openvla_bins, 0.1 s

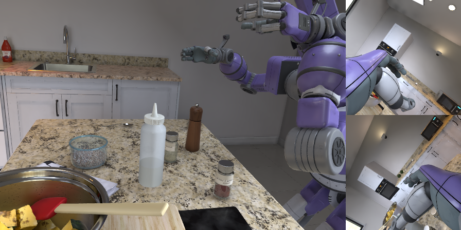R 101 -232 1044, -11 29 -95, -99 -11 8, 96, tips 15 -12 123, 21 106 124, 4 106 125, -13 107 122. L 162 -212 624, -93 -1 36, 36 3 93, 58, tips 15 -11 124, 24 -83 125, 6 -85 125, -10 -40 66. Camera 1353, 8 -95 -30

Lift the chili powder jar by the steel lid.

128 128 128 128 128 128 255 128 128 128 128 128 128 128 128 128 128 128 128 133 129 137 114 140 125 164 128 128 128 128 128 128 128 128 128 128 128 128
